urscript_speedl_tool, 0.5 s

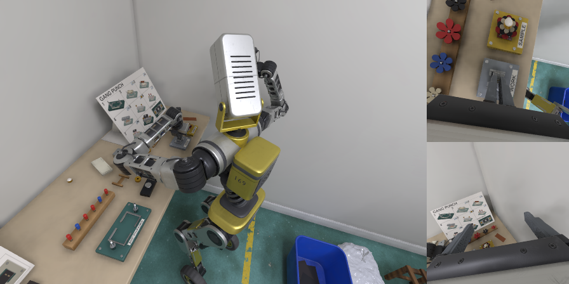R 138 391 1028, -76 33 57, 59 -2 80, 110. L -90 731 864, 10 91 39, 97 0 -26, 6. Base. Camera 787, 9 65 75, 99 -13 0

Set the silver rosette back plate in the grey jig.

speedl(in_tool([0.000, 0.000, 0.000, 0.00, 0.00, 0.00]), a=5) # right
rq_move(0) # right
speedl(in_tool([-0.004, -0.003, 0.008, 0.01, 0.00, -0.02]), a=5) # left
rq_move(255) # left
set_base([0.000, 0.000, 0.000])
